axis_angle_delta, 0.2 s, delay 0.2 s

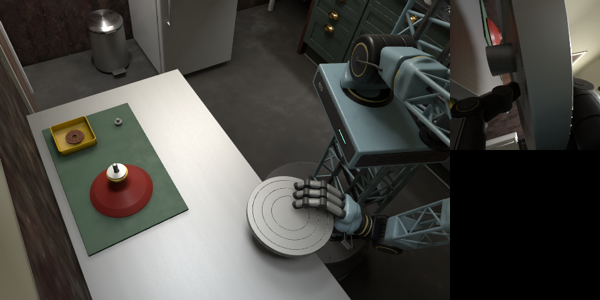R 315 283 71, 90 -38 23, -28 -8 96, 2, tips 0 -17 175, 30 5 175, 0 9 177, -30 13 179. Camera 649 718 892, -15 -59 -79, -99 14 8

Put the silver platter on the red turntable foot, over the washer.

position: 2.7 -0.9 6.0; rotation: 0.58 -0.71 -0.40 1.1; gripper: 0.0; thumb: 0.0 2.2 -1.0; index: 0.0 -0.1 -0.1; middle: 0.0 -1.1 -0.5; ring: 0.0 -1.9 -0.9
